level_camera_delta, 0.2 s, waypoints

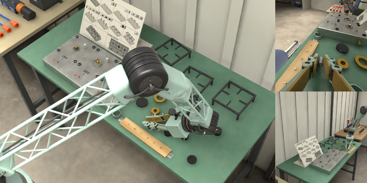R -35 1408 956, -71 57 42, 51 0 86, 21. Camera 1435, -5 78 63, 100 6 0

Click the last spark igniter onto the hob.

R500500500500500500479
